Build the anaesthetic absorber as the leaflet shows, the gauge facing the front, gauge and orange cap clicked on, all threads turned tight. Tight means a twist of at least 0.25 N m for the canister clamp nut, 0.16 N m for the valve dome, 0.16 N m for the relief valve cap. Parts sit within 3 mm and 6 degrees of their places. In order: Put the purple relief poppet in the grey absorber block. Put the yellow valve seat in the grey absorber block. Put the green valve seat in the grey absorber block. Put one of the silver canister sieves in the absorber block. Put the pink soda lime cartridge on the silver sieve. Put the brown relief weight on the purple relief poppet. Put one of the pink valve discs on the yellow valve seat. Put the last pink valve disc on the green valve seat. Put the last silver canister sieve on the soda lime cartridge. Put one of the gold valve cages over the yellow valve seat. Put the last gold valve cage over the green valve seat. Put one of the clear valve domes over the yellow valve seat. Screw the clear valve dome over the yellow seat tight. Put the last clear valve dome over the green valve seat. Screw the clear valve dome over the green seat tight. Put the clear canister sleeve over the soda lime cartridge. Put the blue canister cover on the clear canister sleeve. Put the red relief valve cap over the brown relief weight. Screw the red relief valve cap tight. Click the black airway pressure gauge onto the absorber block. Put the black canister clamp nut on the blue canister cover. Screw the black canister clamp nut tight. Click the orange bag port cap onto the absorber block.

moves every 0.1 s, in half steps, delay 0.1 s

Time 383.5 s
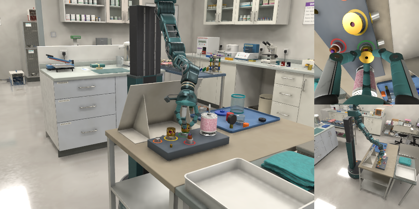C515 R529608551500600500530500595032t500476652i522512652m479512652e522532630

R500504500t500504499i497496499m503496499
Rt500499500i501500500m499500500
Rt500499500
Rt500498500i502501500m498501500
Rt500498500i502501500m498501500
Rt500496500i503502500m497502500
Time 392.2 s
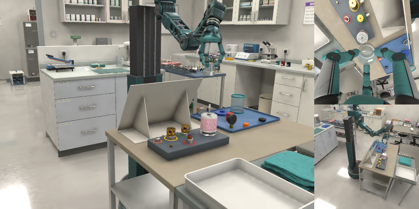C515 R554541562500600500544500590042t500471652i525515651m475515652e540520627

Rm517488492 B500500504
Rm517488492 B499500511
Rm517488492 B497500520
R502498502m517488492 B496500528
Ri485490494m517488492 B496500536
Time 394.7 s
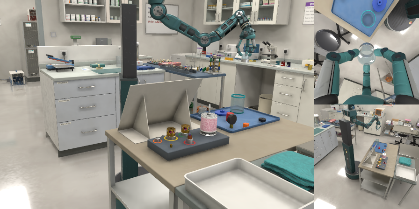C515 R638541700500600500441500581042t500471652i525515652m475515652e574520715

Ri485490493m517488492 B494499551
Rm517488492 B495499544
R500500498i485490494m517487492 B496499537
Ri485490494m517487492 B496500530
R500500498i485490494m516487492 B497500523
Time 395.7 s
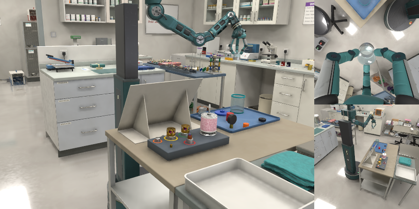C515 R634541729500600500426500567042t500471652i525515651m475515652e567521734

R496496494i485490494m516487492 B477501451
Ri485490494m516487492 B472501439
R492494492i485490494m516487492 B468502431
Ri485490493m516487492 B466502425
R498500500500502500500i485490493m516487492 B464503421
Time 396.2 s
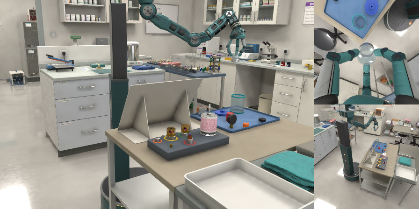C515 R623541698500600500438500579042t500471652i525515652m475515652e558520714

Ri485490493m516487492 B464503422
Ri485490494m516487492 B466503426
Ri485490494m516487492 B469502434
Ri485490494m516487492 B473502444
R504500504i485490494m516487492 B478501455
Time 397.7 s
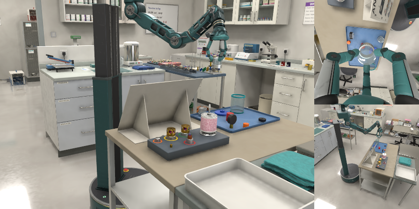C515 R576541618500600500487500599042t500471652i525515652m475515652e528520666

R500500498i485490494m516487492 B523499423
Ri485490494m516487492 B523499419
Ri485490494m516486492 B524498418
Ri485490493m516486492 B525498416
Ri485490493m516486492 B525498418
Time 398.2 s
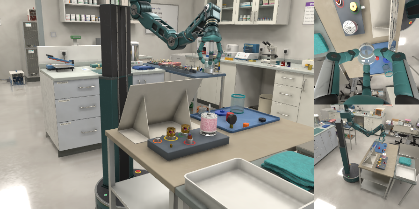C515 R556541580500600500515500599042t500471652i525515652m475515652e523520640

Ri485490493m516486492 B523498422
Ri485490494m516486492 B522498426
Ri485490494m516486492 B520499433
Ri485490494m516486492 B518499442
Ri485490493m516486492 B515499450
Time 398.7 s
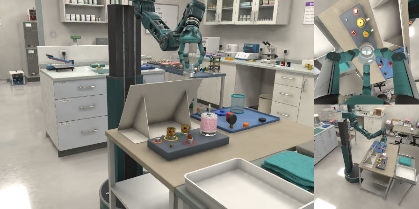C515 R528541550500600500541500591042t500471652i525515652m475515652e512520616

R502498504i485490493m516486492 B512499460
Ri485490493m516486492 B509500472
Ri485490494m516486492 B505500485
R504498504500498500500i485490494m516486492
R502498504i485490494m516486492
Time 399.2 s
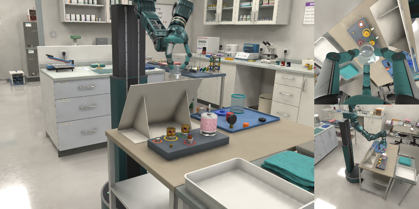C515 R514541540500600500551500586042t500471652i525515652m475515652e505520606

Ri485490493m516486492
Ri485490493m516486492
Ri485490493m516486492
Ri485490494m516486492
Ri485490494m516486492
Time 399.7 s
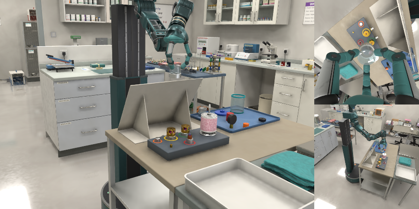C515 R515541540500600500550500586042t500471652i525515652m475515652e505520606

Ri485490494m516486492
Ri485490493m516486492
Ri485490493m516486492
R500500500i485490493m516486492
R500510500i485490494m516486492
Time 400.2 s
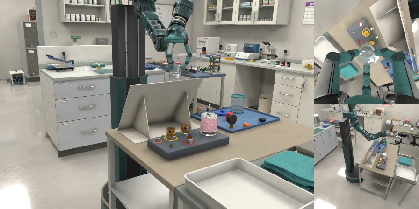C515 R515541540500600500550500586042t500471652i525515652m475515652e505520606

R498526500i485490494m516486492
R496546500i485490494m516486492
R494564500i485490494m516486492
R494580500i485490494m516486492
R492594498i485490494m516486492
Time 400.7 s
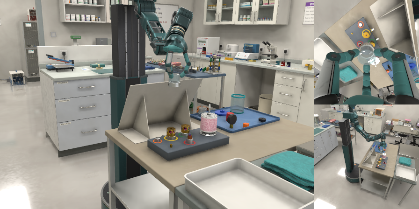C515 R514552540500600500550500586042t500471652i525515652m475515652e504525609

R492602498i485490494m516486492
R494602500i485490494m516486492
R496600500500502500500i485490493m516486492
R496598500i485490493m516486492
R496588500i485490494m516486492
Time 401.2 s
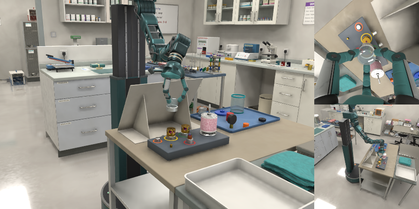C515 R512579540500600501551499586042t500471652i525515652m475515652e500534615

R496574500i485490494m516486492
R498556500t500514495i485490494m516486492
R500542500i485490494m516486492
R500524500i485490494m516486492
R500508500i485490494m516486492
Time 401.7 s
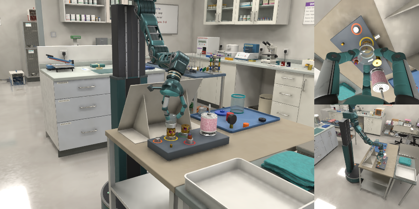C515 R512595540500600501551499586042t500471652i526515652m475515652e500536617

Ri485490493m516486492
Ri485490493m516486492
Ri485490494m516486492
R502502502i485490494m516485492
R502504502i485490494m516485492
R502508500i485490494m516485492
R500510500i485490494m515485492
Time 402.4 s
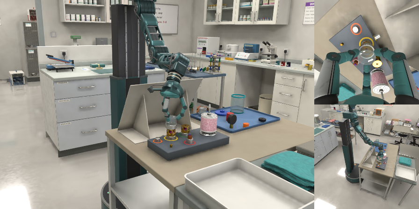C515 R512596540500600501551499586042t500471652i526515652m475515652e500537617

R500508500i485490494m515485492
R500508500i485490494m515485492
Ri485490493m515485492
Ri485490493m515485492
Ri485490494m515485492
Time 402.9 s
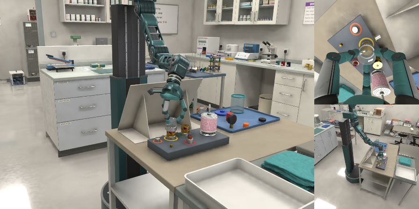C515 R512598540500600501551499586042t500471652i525515652m475515652e500536617

Ri486490494m515485492
Ri486490494m515485492
R500504500i486490494m515485492
R498510500i486490494m515485492
R498518500i486490494m515485492
R500526500i486490494m515485492
R500528500i486490494m515485492
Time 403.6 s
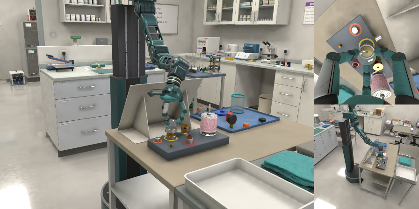C515 R512601540500600501551500586042t500471652i525515652m475515652e500536617

R500522500i486490494m515485492
R500516500i486490494m515485492
R500510500i486490494m515485492
R500504500i486490494m515485492
Ri486490494m515485492
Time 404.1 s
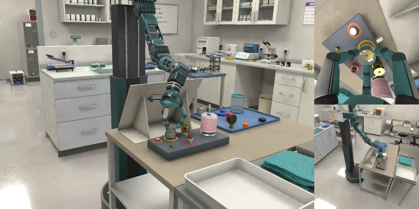C515 R512606540500600501551499586042t500471652i525515652m475515652e500535616

Ri486490494m515485492
Ri486490494m515485492
Rt500512495i487490494m514486492
R500502500t500511496i489492495m512487493
R500506500t500509497i491493496m511490495
R500506500t500504499i496497499m505495499
Rt500499500i499500500m500500501
Ri501500500m499500500
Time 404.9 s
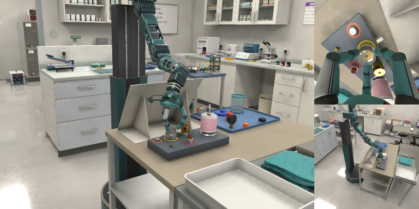C515 R512607540500600501551500586042t500471652i526515652m474515652e500535615

Rt500498500i501501500m499501500
Rt500498500i502501500
R500502500t500496500i503502500m498501500
Rt500497500
Rm498501500
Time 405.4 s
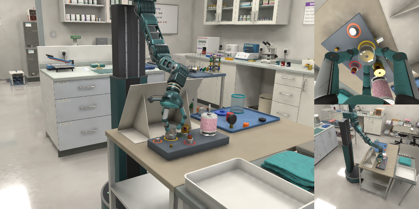C515 R512607540500600501551499586048t500468652i528516652m472516652e500535615

hold
Rt500499500
R500500500500476500500m499501500
R500500500500442500500i501500500
R500500500500422500500
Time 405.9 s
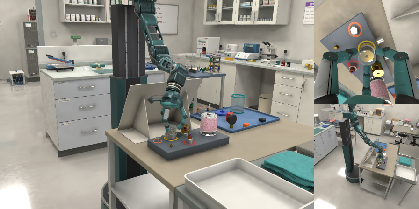C515 R512607540500600501540499592053t500465652i530517652m470517652e499536616

R500498500498418498500i499500500m501499500
R498498500498442498500t500506500i494497500m504497500
Rt500510500i491495500
R500502498500522500500t500506500i496498500m504497500
R500504500502566500500t500499500m501500500
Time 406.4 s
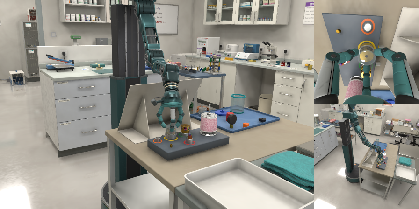C515 R512607540500600500493500600046t500469652i527515652m472516653e494541621

R502502502502592500500t500502499i496498498m506497498
R502502500500602502500t500506498i492495497m509495497
R500498498498590502500t500505499i495497498m506497498
R500498498498552502500t500501500i500500501m500500501
R500498498500502500500t500499500i502501500m498501500
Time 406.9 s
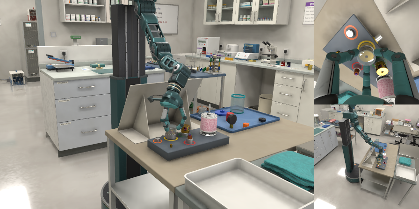C515 R512607540500600500566500575044t500470652i526515652m473516652e501532614

R500498498500452500500t500498500i502501500m497502500
R500500500500420500500t500497500i502501500m497502500
R500500502500406500500t500496500i502501500m497502500
R498500500500404500500t500499500i499500500m501500500
R498500498498428500500t500505500i496497500m505497500
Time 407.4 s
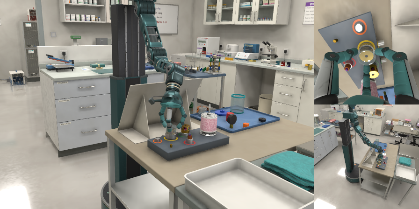C515 R512607540500600501516499599051t500466652i529517653m470518653e497539619

R498500498498466500500t500505500m505497500
R500500500500516500500t500505500i496497500m505497500
R500502502502562500500t500501499i499499499m502499499
R500502500502590500500t500504499i495497498m506496498
R500502500500602500500t500508497i491495496m510494496
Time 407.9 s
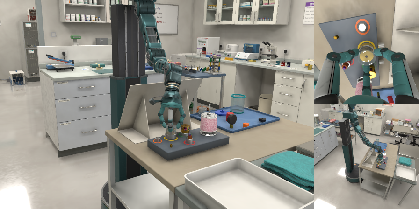C515 R512607540500600501521499598045t500470652i526515653m472516653e496540620

R500500500498592500500t500506499i493496498m507496498
R500498500498556502500t500501500i499499500m501499500
R500498500500508502500t500498501i501501501m499501501
R500500500500460500500t500497500i502501500m498501500
R500500500500426498500t500497500i502501500m498501500
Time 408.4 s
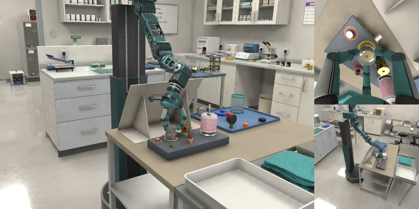C515 R512607540500600500563500578046t500470653i527515653m472516653e502531613

R500500500500410500500t500497500i502501500m497502500
R500500498500404500500t500496500i504502500m497502500
R500500498500422500500t500506500i495497500m505497500
R498500498498458500500t500506500i495497500
R500500500500506500500
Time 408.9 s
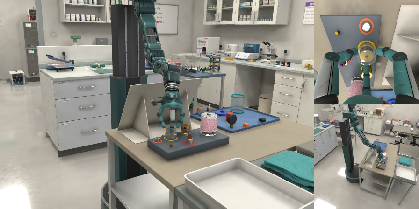C515 R512607540500600501498499600052t500466653i529517653m470518653e495541620

R500502502500554500500t500502499i498499499m503498499
R500502502500586500500t500505498i494496497m507496497
R500502502500600500500t500509496i489494495m511494495
R500500500500598500500t500508497i491495496m509495496
R500498500500564502500t500502500i497499500m503498500
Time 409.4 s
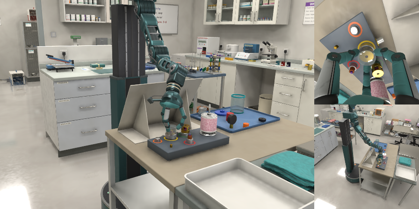C515 R512608540500600500552500585042t500471652i526515652m473515653e499536617

R500498500500518502500t500498501i501501501m499501501
R500498500500468500500t500497501i502501501m498501501
R500500500500430498500t500497500i502501500m498501500
R500500500500412498500t500497500i502501500m497502500
R500500500500406500500t500495500i504503500m496503500
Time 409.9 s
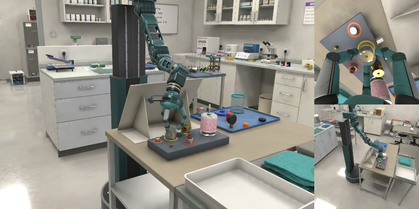C515 R512607540500600501539499592048t500468653i528516653m471517653e500536616

R498500498498414500500t500506499i495497499m506497499
R498500498498450500500t500507499m506496499
R500500498500496500500t500507499i494497499
R500500502500546500500t500501499i498499499m502499499
R500500502500580500500t500504499i494497498m507496498
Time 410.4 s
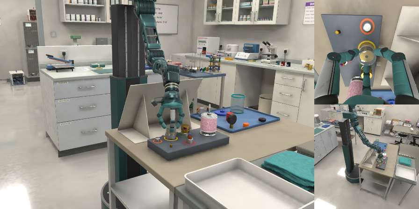C515 R512607540500600500500500600044t500471653i526515653m472516653e494541620

R500500500500598500500t500508497i490494496m511494495
R500500500500602500500m511494496
R500500500500572502500t500503499i496498499m504498499
Rt500498500i501500500m499501500
R500498500500476500500t500497500i502501500m498501500
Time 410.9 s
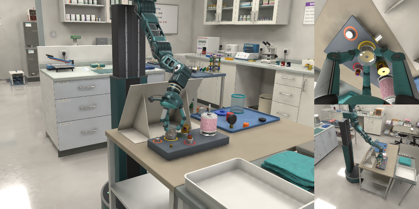C515 R512608540500600500567500574043t500471652i526515653m473516653e502530612

R500500500500436498500t500497500i502501500m498501500
R500500500500414500500t500497500i502501500m497502500
R500498500498406500500t500496500i504502500m496502500
R500500500498410500500t500503500i497498500m503498500
R498500498498442500500i495497500m505497500
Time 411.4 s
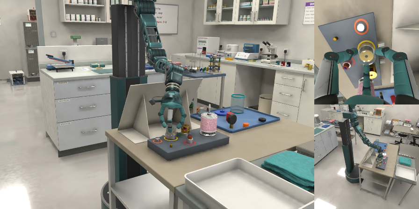C515 R512607540500600500509500600052t500466652i529517653m469518653e497540619

R498500498500484500500i495497500m505497500
R500502500502536500500t500505500i498499500m502499500
R500502502502576500500t500501500i498499499m503498499
R500500500500596500500t500504499i494496498m507496498
R502502500500600500500t500507497i489494496m512493496
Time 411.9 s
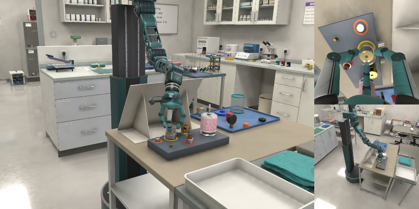C515 R512607540500600501528499596045t500470653i526515653m472516653e497539619

R502500500498580502500t500504499i495497498m506497498
R500498500498542502500t500500501i501500500m499501500
R500500500500492500500t500498500i502501500m498501500
R500500498502446500500t500498500i502501500m498501500
R500500500500418500500t500497500i502501500m497502500
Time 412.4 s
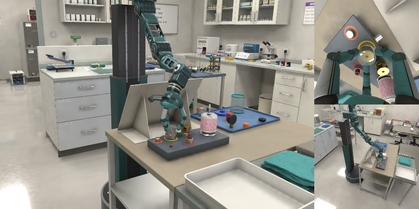C515 R512608540500600500560500580046t500469653i527516653m472516653e502531613

R500500500500408500500t500497500i503501500m497502500
R498500500500406500500t500502500i498499500m502499500
R498498498498432500500t500506500i495497500m505497500
R498500500498470500500
R500500500500520498500t500505500i495497500m506497500
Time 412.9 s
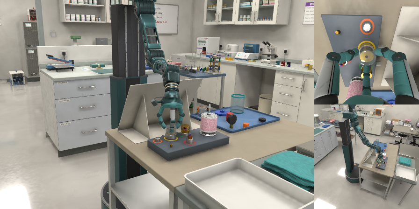C515 R512607540500600500494500600045t500470653i527515653m472516653e494541620

R500502502502566498500t500503498i496498498m505497498
R500502502502592500500t500507497i492495496m509495496
R502502500500600502500t500510496i488493495m513492494
R500500500500588502500m512493495
R500498500498552502500
